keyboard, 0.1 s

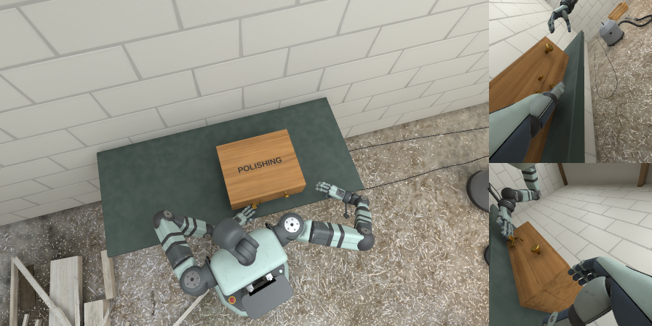R 368 1543 423, -65 70 31, -63 -72 29, 70, tips 13 -2 104, 18 80 105, 3 81 106, -11 81 102. L -29 1652 294, 14 98 14, -70 20 -69, 22, tips 47 -87 62, 22 -119 84, 3 -125 90, -15 -121 82. Base. Camera 2484, -1 94 35, 100 1 0

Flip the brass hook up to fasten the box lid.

L> d2 r9 w1 z3
